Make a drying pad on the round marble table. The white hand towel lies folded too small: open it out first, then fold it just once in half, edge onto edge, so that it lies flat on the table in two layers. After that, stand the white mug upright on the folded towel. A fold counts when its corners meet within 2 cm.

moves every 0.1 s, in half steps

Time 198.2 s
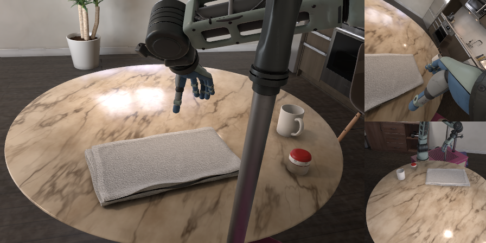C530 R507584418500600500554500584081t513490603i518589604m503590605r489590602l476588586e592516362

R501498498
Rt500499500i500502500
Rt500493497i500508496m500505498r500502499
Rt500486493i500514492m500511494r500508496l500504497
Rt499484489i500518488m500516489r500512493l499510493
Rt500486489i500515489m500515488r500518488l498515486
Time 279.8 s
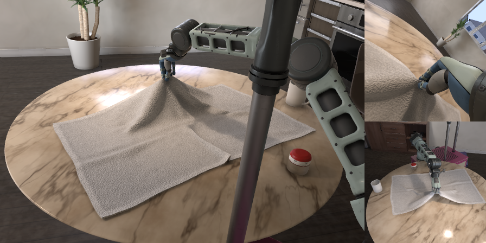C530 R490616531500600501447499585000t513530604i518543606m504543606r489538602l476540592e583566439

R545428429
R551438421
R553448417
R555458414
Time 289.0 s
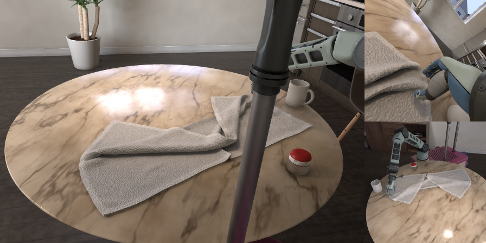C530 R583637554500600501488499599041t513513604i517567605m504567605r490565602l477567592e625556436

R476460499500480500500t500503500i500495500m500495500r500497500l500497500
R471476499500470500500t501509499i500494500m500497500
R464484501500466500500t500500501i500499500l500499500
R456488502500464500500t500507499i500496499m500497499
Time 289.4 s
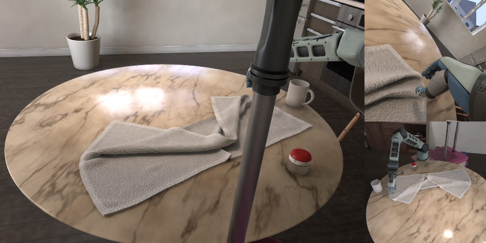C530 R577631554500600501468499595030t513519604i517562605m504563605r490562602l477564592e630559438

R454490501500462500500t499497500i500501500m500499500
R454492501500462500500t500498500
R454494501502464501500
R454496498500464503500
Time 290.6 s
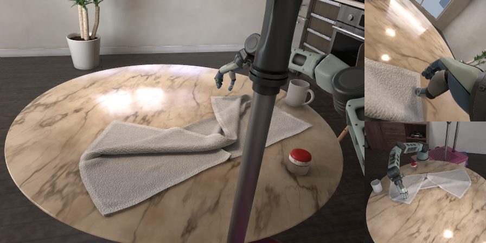C530 R550632555500600500409500542032t513517605i517561605m504562605r490562602l477564592e624590455

R475504497500478500500
R485502497500486500500
hold
hold
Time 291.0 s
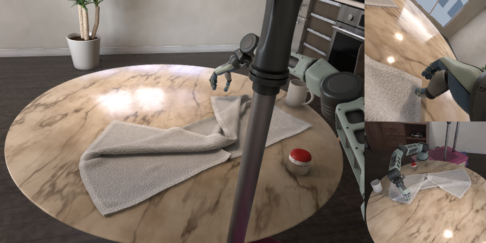C530 R545634554500600500404500528032t513517605i517561605m504562605r490562602l477564592e619594457

hold
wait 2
R500494500
hold
hold
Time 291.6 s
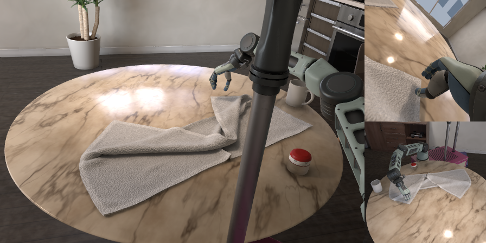C530 R545633555500600500404500528032t513517605i517561605m504562605r490562602l477564592e619594457

hold
R500514493500504500500t500496500i500504500m500504500r500504500l500504500
R500532490500508500500
R500538493502510501500i500504500
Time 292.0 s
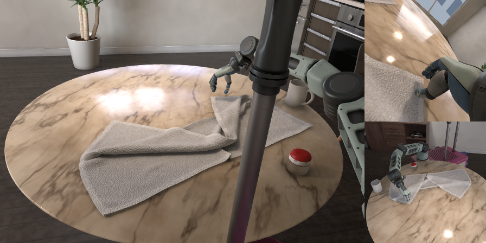C530 R546637554500600500405500531038t513514605i517564605m504565605r490565602l477567592e622594457

R498534493502508501500
R500526493500506500500
R499518494
R500514497
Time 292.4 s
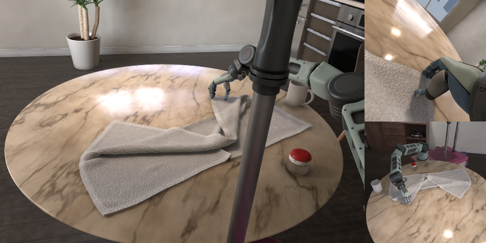C530 R545644553499600500406499535040t513513605i517566605m504566605r490566602l477568592e625594457

R501512498
R501506498
hold
Rt500505500i500496500m500496500r500496500l500496500
Ri500495500m500495500r500495500l500495500
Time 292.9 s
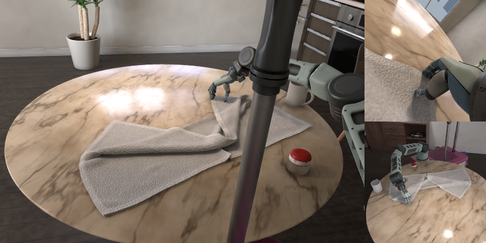C530 R545645553499600500406499535038t513514604i517564605m504564605r490564602l477566592e625595457

Rt500505500l500495500
Rt500505500i500495500m500495500r500495500l500495500
Ri500495500m500496500r500495500l500495500
Rt500504500m500496500l500495500
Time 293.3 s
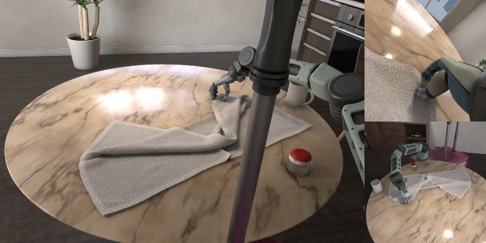C530 R545645553499600500406499535029t512518605i517559605m504559605r490559602l477560592e625595457

Rt500505500i500495500m500496500r500495500l500495500
Rt500505500i500495500m500496500r500496500l500495500
Rt500506500i500495500m500496500r500495500l500495500
Rt500506500i500495500m500496501r500495500l500494500
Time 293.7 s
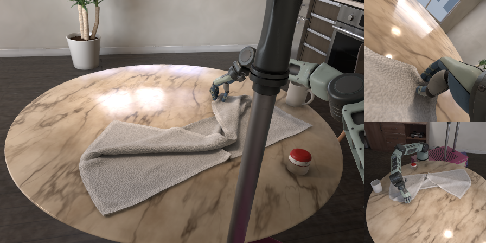C530 R545645553499600500406499535021t512521605i517554605m504554605r490553602l477554592e625595457

Rt500506500i500495500m500496501r500495500l500494500
Rt500506500i500495500m500496500r500495500l500494500
Rt501507500i500495500m500495500r500495500l500494500
Rt501507500i500494500m500495500r500495500l500494500
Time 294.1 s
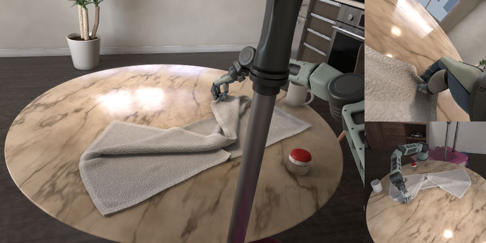C530 R545645553499600500406499535009t512527605i517548606m504548605r490546602l476546592e625595457

Rt501507499i500494500m500495500r500495500l501494500
Rt500508499i500494499m500495500r500495500l501495500
Rt501504499i500493498m500495500r500495500
Ri500493498m500494500r500495500
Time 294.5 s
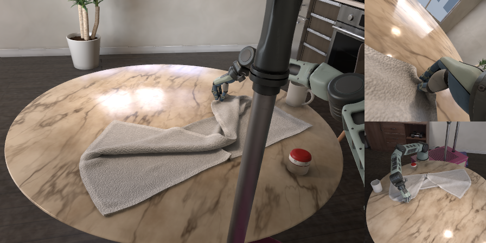C530 R545645553499600500406499535004t512528606i518544606m503544606r489541603l477540592e625595457

Rm500494499
Rt502518494i499492497m500496497
Rt504532487i498486494m501494496
Rt506542478i498481490m501491494
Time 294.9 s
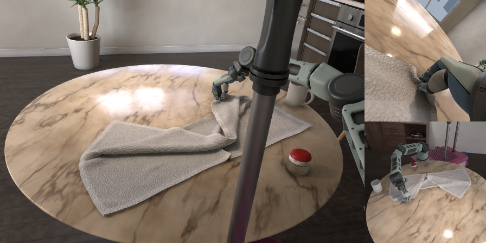C530 R545645553499600500406499535003t512528605i518543606m503543606r489539603l477540592e625595457

R501504498
R502490497m500489494
R506474495
R510458493
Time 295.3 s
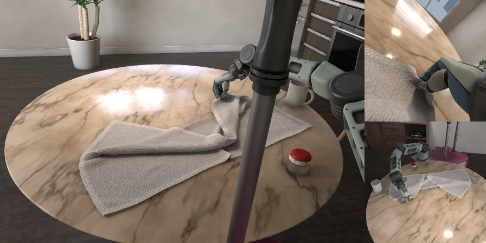C530 R546643553500600500406499535002t513530605i517544606m507545606r489539603l477540592e625593456

R513450492e510482493
R510456493
R506468495
R502480497
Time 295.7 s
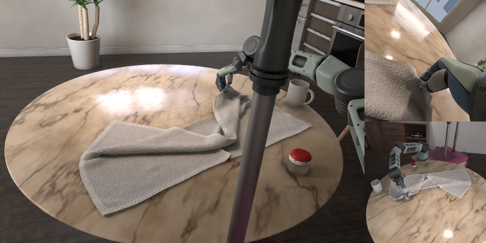C530 R548634552499600500406499535002t513530605i517544606m507545606r489539603l477540592e627589455

hold
hold
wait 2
R512478501500502500500
R525456503
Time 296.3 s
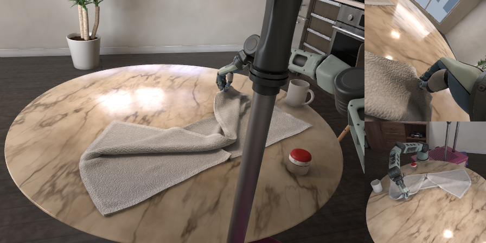C530 R549632552499600500407499536002t513530605i517544606m507545606r489539603l477540592e627589455

R538436506500504500500
R548426505500506500500
R560420499500506500500
R569424491500506500500
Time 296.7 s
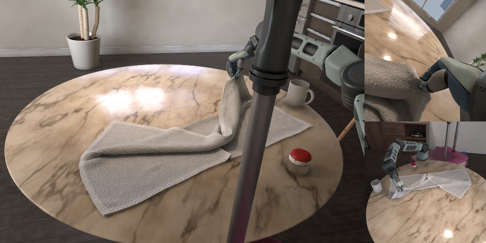C530 R560617553499600500408499539002t513530605i517544606m507545606r489539603l477540592e630582452

R576432481
R581444470500504500500e569464466
R587456462500506500500e584462457
R588470455500506500500e585460451
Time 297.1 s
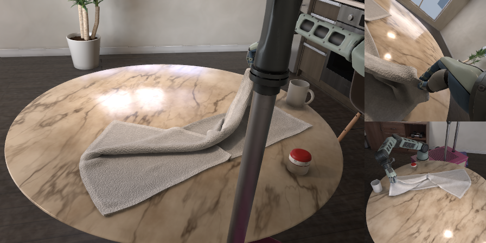C530 R577605547499600500410499543002t513530605i517544606m507545606r489539603l477540592e644573444

R583492447500506500500e590464445
R580512442500506500500e591470440
R575532441500506500500e587478439
R565544441500506500500e577484442
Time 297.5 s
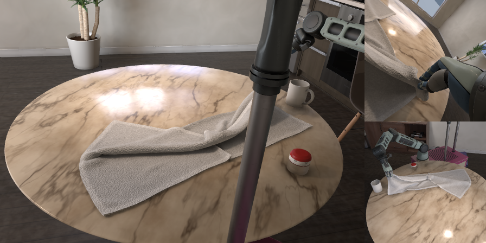C530 R593606537499600501412499547002t513530605i517544606m507545606r489539603l477540592e664566431

R557548445500506500500e566490447
R545548452500506500500e555494456
R535548459
R528546466
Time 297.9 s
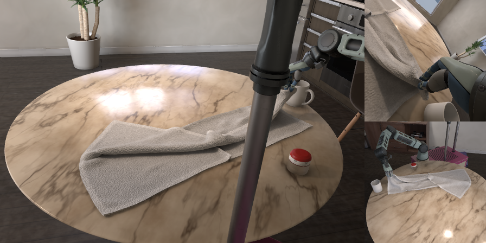C530 R606619525499600501414499551002t513530605i517544606m507545606r489539603l477540592e677565421

R522548469498502499500
R518550471
R516550472500502500500
R517550473
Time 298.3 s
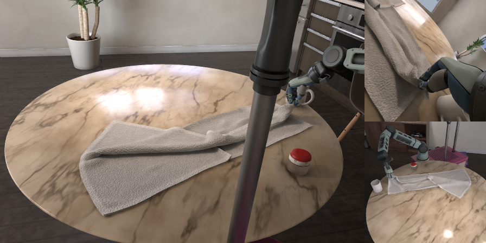C530 R611631519500600501414499552002t512530605i517544606m507545606r489539603l477540592e682566416

R512544477
R510534483500502500500
R505516489
hold
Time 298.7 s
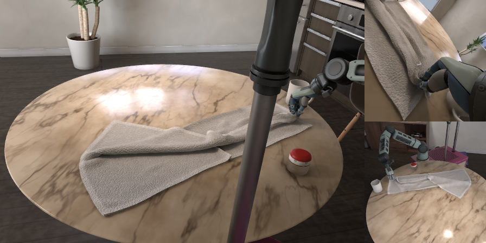C530 R613638515499600501415499553002t512530605i517544606m507545606r489539603l477540592e686567414

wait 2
R498498499
hold
R496500499
hold
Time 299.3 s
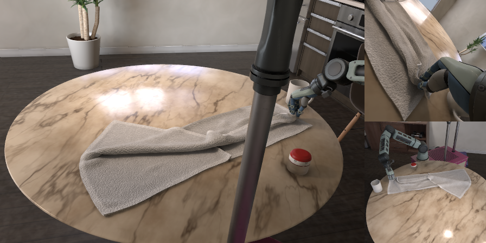C530 R613639515500600501415499553002t512530605i517544606m507545606r489539603l477540592e685567414

hold
hold
R497504500
R494512501
R494514501
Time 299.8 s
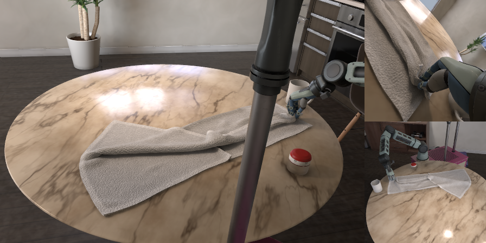C530 R612640516500600501415499553002t512530605i517543606m507545606r489539603l477540592e685567415

R494512501t505537479r500499499
R497508500t503527487i499489495m497494496r499505500l498506501
R498502499t501504497i500507500m497505499r499513501l497516501
Rt500487499i500516500m498513499r500523501l499521501
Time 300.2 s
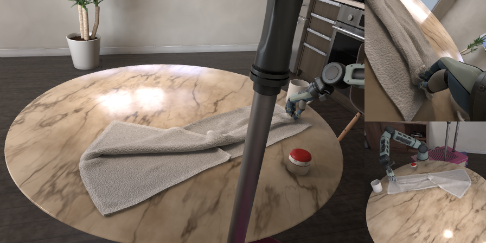C530 R612642516500600501415499553005t512531604i517548606m505549606r488547603l475550593e685568416

Rt501484500i501516500m498511499r500516500l501519499
Rt501483500i501514499m498513499r502507499l502510498
Rt500493500i500506499m499507500r501504499l501504499
Rt500499500
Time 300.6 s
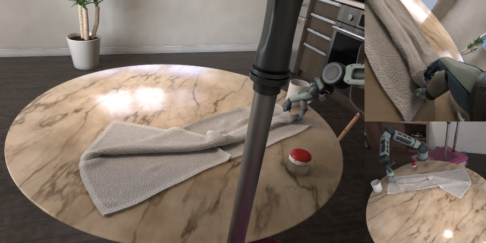C530 R612642516500600501415499553035t513515604i518562605m503562605r490560603l477563592e685568416

R498494499
R498474499
R498452499e500490490
R494438498m500499500
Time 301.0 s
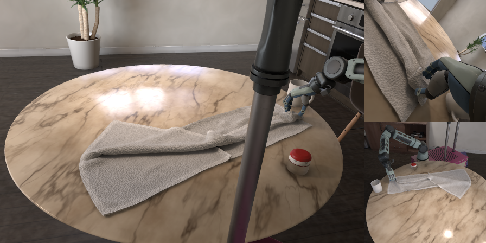C530 R612635516499600501415499553034t513516604i517562605m503563605r489562603l476564592e685567415

R485436497
R460446493
R434464489
R411478487500502500500
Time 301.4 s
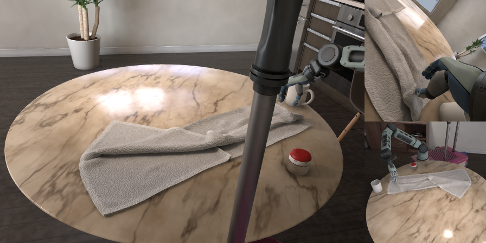C530 R603626515500600501415499553033t513516604i517562605m503562605r489562603l476564592e679560414

R400490484500504500500
R395492485
R395494485500502500500
R396494483
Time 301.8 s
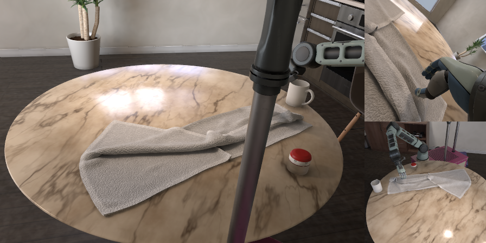C530 R578624511500600500416500555033t513516604i517562605m503562605r489562603l476564592e665553418

R394492482500502500500
R394492482500504500500e430478518
R397494484
R396494483
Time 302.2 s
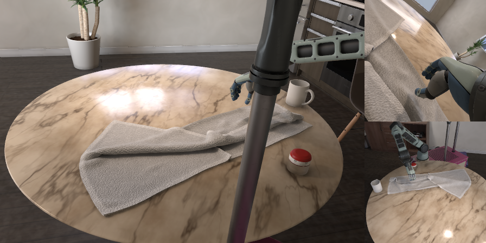C530 R558623508500600500417500556033t513516604i517562605m503562605r489562603l476564592e650548422

R393494484500502500500
R395492485
R396492483502502501500
R396494483502504501500
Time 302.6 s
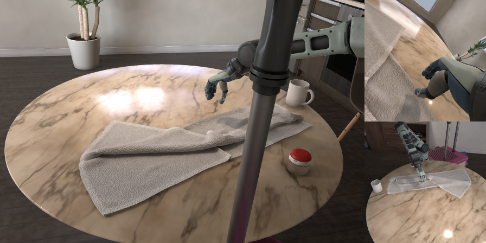C530 R532622504499600500418499558033t513516604i517562605m503562605r489562603l476564592e632545425

R394496482
R394500482501502498500
R395504485
R396506483500502500500e421514514
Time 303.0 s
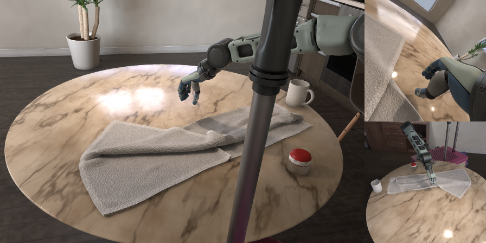C530 R511623501500600501419500559033t513516604i517562605m503562605r489562603l476564592e613545426

R399512483500504500500e422518512
R399514483
R396516483502502501500
R397518484
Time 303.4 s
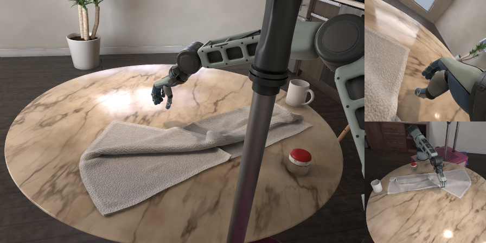C530 R486627497500600500421500561033t513516604i517562605m503562605r489562603l476564592e595549429

R397518484500502500500
R397518484500504500500
R400518484
R406516483502502501500
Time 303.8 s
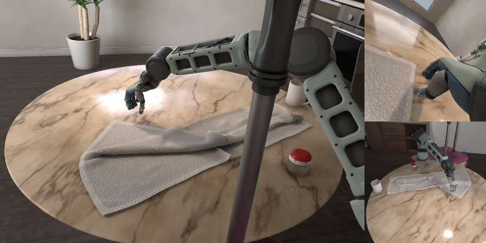C530 R463631494500600500422500562033t513516604i517562605m503562605r489562603l476564592e576557429

R416516486
R437510488502502501500
R459506492
R479500495
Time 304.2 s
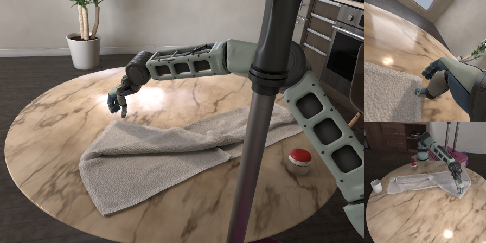C530 R451634492499600500422499563033t513516604i517562605m503562605r489562603l476564592e563564428

R494498498
hold
hold
hold
hold
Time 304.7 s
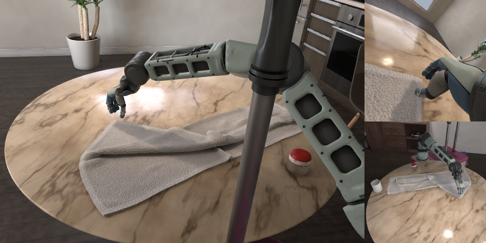C530 R450634492499600501422499563033t513516604i517562605m503562605r489562603l476564592e562565428

R504496498
hold
hold
R501496498
hold
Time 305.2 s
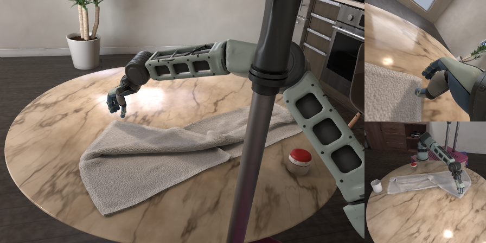C530 R451634492499600501422499563033t513516604i517562605m503562605r489562603l476564592e563565428

hold
R500516497500502500500t500496500i500503500m500504500r500504500l500504500
R498534496
R498540496501504498500t500497500
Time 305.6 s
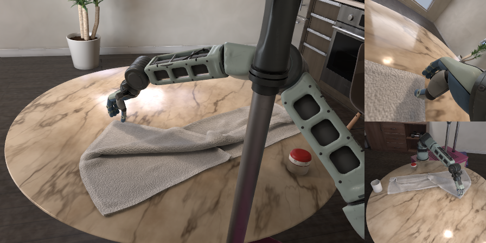C530 R450639492499600501423499564039t513513604i517565605m503565605r489566603l476567592e562566429

R500534497e492514504
R500526497500502500500
R501520498
R500514497
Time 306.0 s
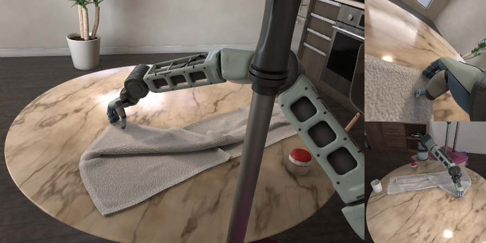C530 R450645492500600501424499565040t513513604i517565605m503566605r489566603l476568592e560568429

R501512498
hold
R501508498t500505500i500497501m500497501r500495500l500498500
Rt500506500i500496500m500496500l500497500
Ri500496500r500494500
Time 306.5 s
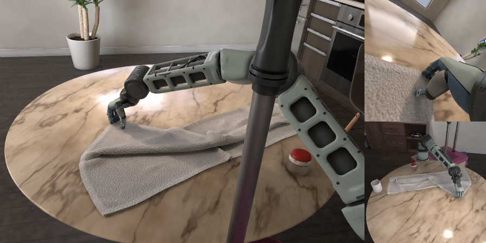C530 R450645492499600501424499565037t512514604i517563605m503563605r489563603l476566592e560568429

Rt500505500i500495500m500496500r500494499l500497500
Rt500505500m500496501r500494500l500497500
Ri500496500r500494500l500497500
Rt500505500i500495500m500496501r500495500l500496500
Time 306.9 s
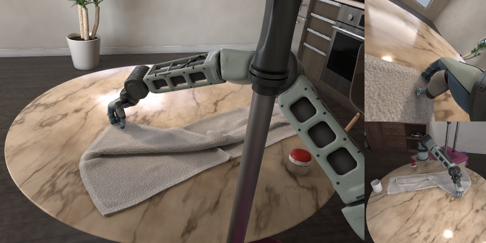C530 R450645492499600501424499565029t512517605i517559605m503559605r489555602l476562592e560568429

Rt500505500i500495500m500495500r500494500l500496500
Rt500506500i500495500m500495500r500494500l500496500
Rt500506500i500495500m500495500r500494500l500494500
Rt501506500i500495500m500496501r500494500l500494500
